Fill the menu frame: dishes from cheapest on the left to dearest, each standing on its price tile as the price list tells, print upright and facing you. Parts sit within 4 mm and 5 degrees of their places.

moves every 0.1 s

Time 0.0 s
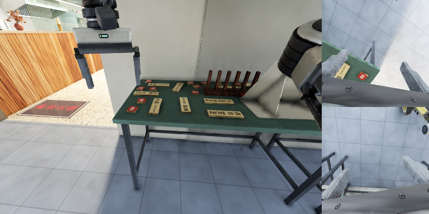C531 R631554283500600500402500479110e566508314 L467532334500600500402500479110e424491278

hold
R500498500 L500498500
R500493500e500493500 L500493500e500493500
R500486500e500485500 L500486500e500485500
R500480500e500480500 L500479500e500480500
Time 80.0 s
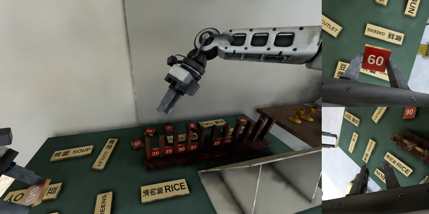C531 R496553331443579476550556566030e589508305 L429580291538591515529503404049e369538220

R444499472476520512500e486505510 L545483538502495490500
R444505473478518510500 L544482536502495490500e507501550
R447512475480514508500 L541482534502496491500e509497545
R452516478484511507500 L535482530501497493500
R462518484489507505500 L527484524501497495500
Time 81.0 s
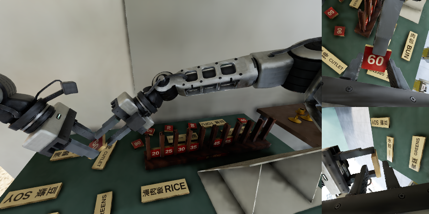C531 R459563314423556468552583521030e570515315 L455567312552583521538500407049e375538253

R496504499
hold
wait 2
R500500500500500500470
hold
hold
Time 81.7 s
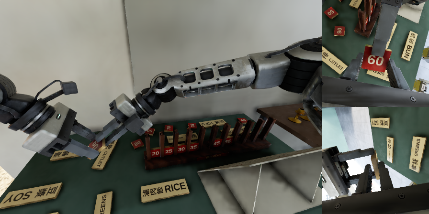C531 R458564314423556468552583521009e569515316 L455567312552583521538500407049e375538253

hold
hold
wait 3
L500500501500500500517
hold
hold
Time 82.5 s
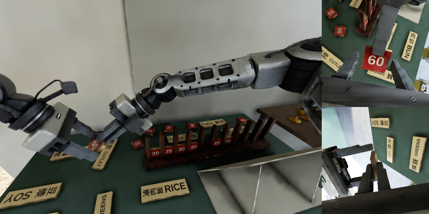C531 R458564314423556468552583521009e569515316 L455567312552583521538500407066e375538253

hold
R505506501 L499498499
R514517503 L496494498
R524512497 L494491498
R533491484 L494489498
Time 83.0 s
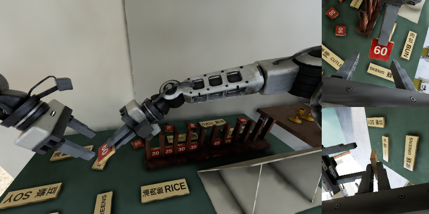C531 R466567312423556468552583521009e574518315 L453564312552583521538500407066e375537252

R537475474 L493489497
R535471471 L493490496
R528473474 L493492498
R522479480 L494493499
R514487487 L495496500
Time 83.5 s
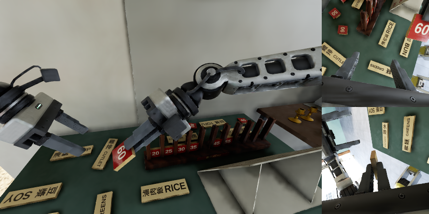C531 R482554300423556469552583521009e593511303 L450559311552583521538500407066e374536249

R506495495
R501499499
L500500500
hold
B498500497
B491500489
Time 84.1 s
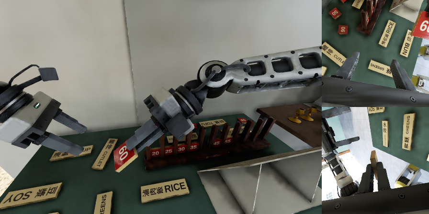C531 R482553299423556468552583521009e594510302 L449559311552583521538500407066e374535249

B482500478
B473501467
B465502456
R501500500 L501500499 B458502447
B451502439
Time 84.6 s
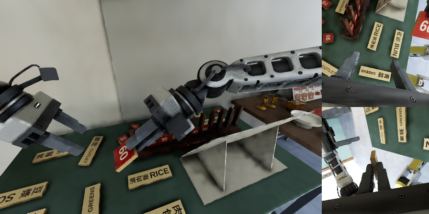C531 R483553299423556468552583521009e595510302 L450559311552583521538500407066e374535249

B446503433
L500499500 B442504428
L500500500 B440505424
B439505423
B440504423
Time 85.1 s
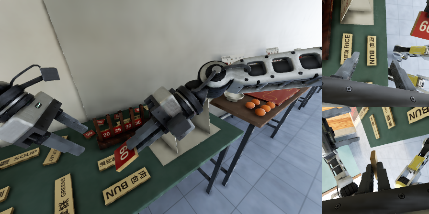C531 R483553299423556468552583521009e594511302 L450559311552583521538500407066e374535249

B442504426
R500500500 B444504430
B449503435
B455502442
L499500501 B461502451
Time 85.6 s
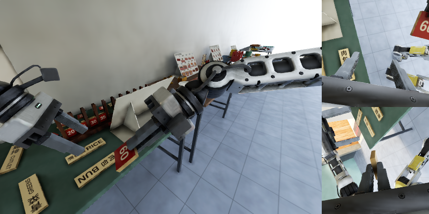C531 R483553299423556469552583521009e594511302 L450559311551583521538500407066e374535250

B469501461
B477501471
R499500501 B486500482
R498500501 L498501500
hold
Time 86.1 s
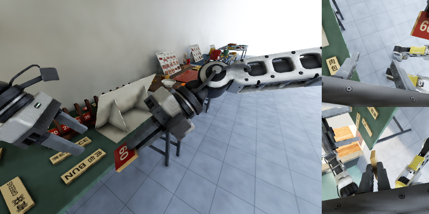C531 R482553299423556469552583521009e594510302 L449559311551583521538500407066e373535249

R499501501
L501500500
hold
hold
hold
B502500499
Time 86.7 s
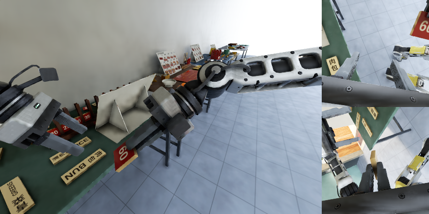C531 R482553299423556468552583521009e594510302 L449559310552583521538500407066e374535249

B509500495
B517500489
B526500483
B534499478
B541499473
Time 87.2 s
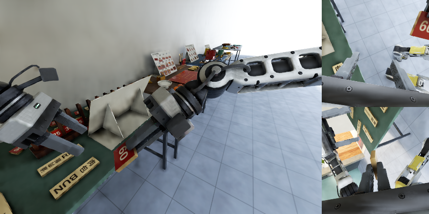C531 R482553299423556469552583521009e594510302 L449559311552583521538500407066e374536249

B548499469
B554498465
B559498461
R501500501 L501500501 B563497459
B566497457
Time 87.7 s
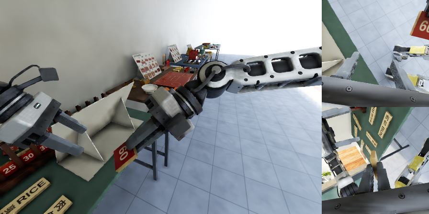C531 R483553299423556469552583521009e594510302 L450559311552583521538500407066e374536249

B567497456
B568497455
B569497455
B568497455
B566498457
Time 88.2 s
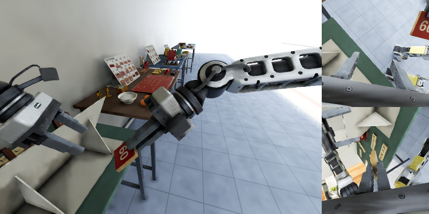C531 R483553299423556468552583521009e594510302 L450559311552583521538500407066e374535249

B562498459
B558498462
B553498465
B547499469
B540499474
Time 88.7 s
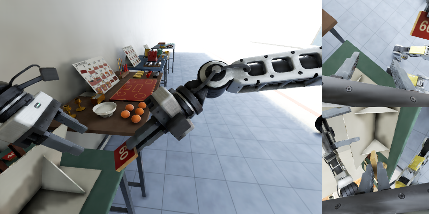C531 R483553299423556468552583521009e594510301 L450559310552583521538500407066e374535249

B533499479
R500500499 B525499483
L500500499 B517500488
B509500494
hold
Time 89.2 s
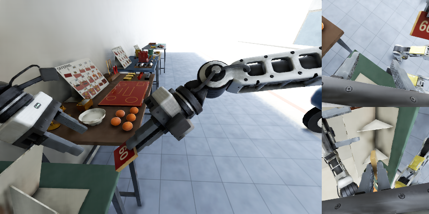C531 R483554299423556468552583521009e594510302 L450560310552583521538500407066e374535249

hold
hold
hold
L498499499500500500505
L485495492499499501500
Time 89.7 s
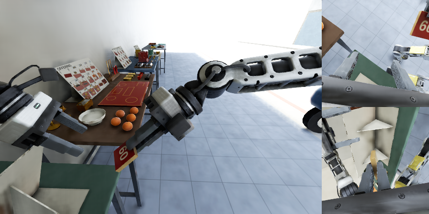C531 R482554299423556468552583521009e594510302 L449559310552583521538500407071e374535249

L471491484498497501500
L458489477498496502500
L451488473497495502500
L447489472497494503500
L445490471497493503500
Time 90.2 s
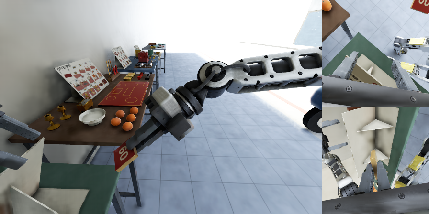C531 R483553299423556468552583521009e594510302 L426554298547586522546498411071e369535228

L443492470496493503500
L441494468495492504500
L440497468495492504500
L439499468496492504500
L439502468496491504500
